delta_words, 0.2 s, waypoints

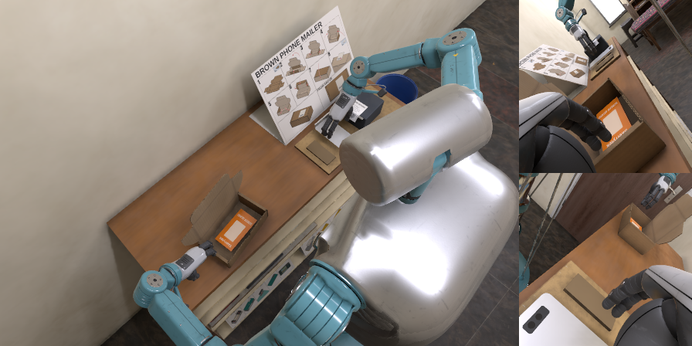R 201 1146 786, 0 100 0, -73 0 -68, 81, tips 15 -1 125, 21 95 126, 4 95 125. L -231 1138 313, 12 98 16, -56 20 -81, 63, tips 15 -8 124, 21 -85 126, 4 -85 125. Base. Camera 1223, -5 88 47, 100 6 0

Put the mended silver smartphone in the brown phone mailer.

R down 21 near 1 close 1t500500500i500500500m500500500 L right 0 open 1t500500501i500500500m501500501 B500500500
